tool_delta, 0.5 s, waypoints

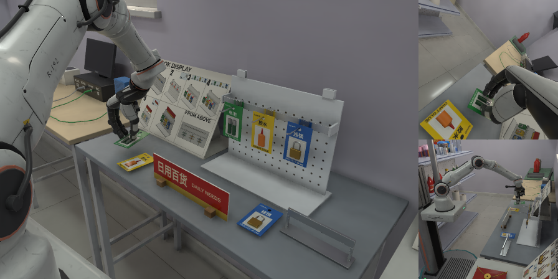R -276 470 1022, 8 99 10, -83 1 56, 27, tips 21 44 176, 33 91 177, 9 94 178, -15 61 80, -32 59 73. Base. Camera 542, 1 43 90, 100 -1 0

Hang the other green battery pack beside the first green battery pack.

R510350440506439506486t502512497i500496499m500493497r500500500l501500500 B500500500
